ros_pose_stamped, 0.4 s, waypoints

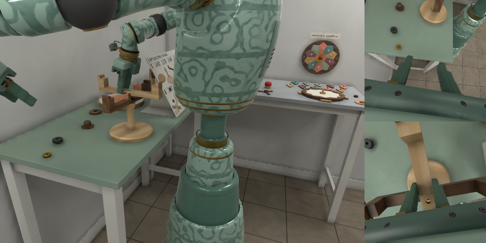R 336 84 180, 26 -3 -96, -8 -100 2, 27. L 364 477 251, -5 -67 -74, -100 9 -1, 50. Base. Camera -172 889 434, 29 -88 -38, -94 -33 2
right_pose: {position: {x: 0.3363, y: 0.0841, z: 0.1796}, orientation: {x: 0.990, y: -0.036, z: 0.132, w: 0.013}}
right_gripper: {position: 0.0271}
left_pose: {position: {x: 0.3641, y: 0.4775, z: 0.2508}, orientation: {x: 0.630, y: -0.689, z: 0.245, w: 0.262}}
left_gripper: {position: 0.0501}
base: {forward: 0.0000, left: 0.0000, turn_left: 0.000}

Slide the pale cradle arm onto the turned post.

right_pose: {position: {x: 0.3365, y: 0.0839, z: 0.1702}, orientation: {x: 0.990, y: -0.037, z: 0.136, w: 0.009}}
right_gripper: {position: 0.0000}
left_pose: {position: {x: 0.3640, y: 0.4771, z: 0.2509}, orientation: {x: 0.633, y: -0.688, z: 0.240, w: 0.262}}
base: {forward: 0.0001, left: 0.0005, turn_left: 0.000}
